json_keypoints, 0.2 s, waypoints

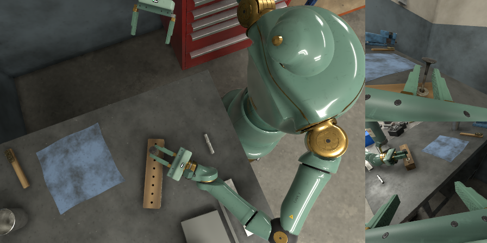R 496 -291 226, 51 66 -55, 81 -59 4, 110. L 623 64 85, 67 -73 12, -74 -67 0, 24. Camera 571 200 976, -9 -22 -97, -93 36 0
{"right": {"points": [435.0, -369.9, 292.0, 443.4, -252.4, 223.2, 548.4, -328.9, 228.1]}, "left": {"points": [543.2, 151.7, 71.2, 607.1, 48.8, 85.1, 639.8, 78.5, 85.1]}}

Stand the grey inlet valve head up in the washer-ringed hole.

{"right": {"points": [435.0, -369.8, 292.0, 443.4, -252.3, 223.1, 548.4, -328.8, 228.1]}, "left": {"points": [542.8, 151.5, 70.4, 597.7, 40.5, 85.9, 648.2, 86.6, 85.6]}}
